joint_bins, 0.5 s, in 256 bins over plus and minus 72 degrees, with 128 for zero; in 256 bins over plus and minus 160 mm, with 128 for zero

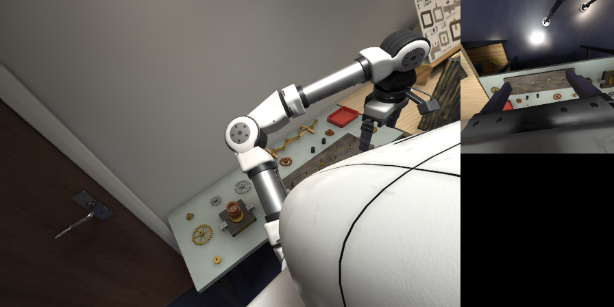R joints 12 116 66 103 58 105 55, 373 -394 287, 0 0 -100, 0 100 0, 110. Torso joints 507. Base. Camera 180 100 746, 68 -26 -68, -56 -79 -26

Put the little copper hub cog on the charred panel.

128 128 128 128 128 128 128 255 128 148 65 128
